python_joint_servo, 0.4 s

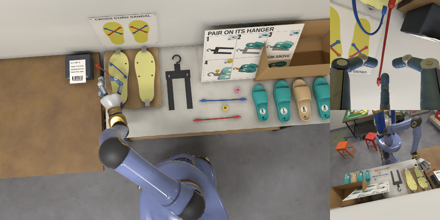R joints -34 57 -12 114 30 -71 -73, 669 140 917, 99 -6 -10, 8 97 22, 32, tips 0 -24 133, 20 12 133, -21 12 133. Torso joints 537. Base. Camera 230 20 2160, 16 -6 -98, -37 -93 -1
arm.servo_j([-0.588, 0.991, -0.208, 1.991, 0.530, -1.233, -1.279])
arm.gripper.move(0.032)
arm.move_thumb(0.000, -0.024, 0.133)
arm.move_index(0.020, 0.012, 0.133)
arm.move_middle(-0.021, 0.012, 0.133)
torso.move(0.537)
base.move(0.000, 0.000, 0.000)

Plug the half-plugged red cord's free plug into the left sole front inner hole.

arm.servo_j([-0.676, 1.008, -0.317, 1.982, 0.554, -1.236, -1.543])
arm.move_thumb(0.000, -0.025, 0.133)
arm.move_index(0.020, 0.012, 0.132)
